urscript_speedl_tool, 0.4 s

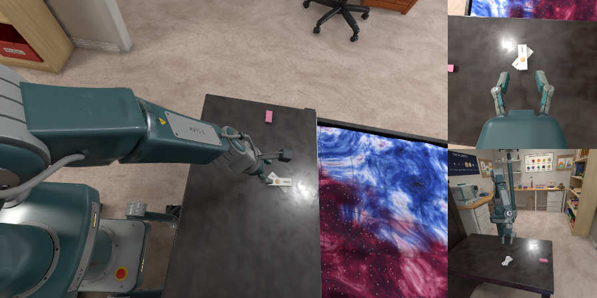R 162 579 186, 65 76 -1, -3 0 -100, 44. Camera 696, 6 92 39, 100 -7 0

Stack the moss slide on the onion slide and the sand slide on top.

halt
